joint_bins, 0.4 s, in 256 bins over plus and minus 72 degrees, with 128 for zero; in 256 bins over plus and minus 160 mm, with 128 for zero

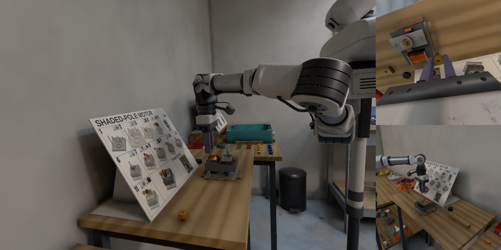R joints -76 111 76 115 65 93 -41, 640 95 119, 0 0 -100, 4 100 0, 24. Torso joints 549. Base. Camera 470 806 304, 32 -94 -13, -95 -31 -7

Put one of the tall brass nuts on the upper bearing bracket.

125 129 123 133 124 129 52 34 128 128 128 128
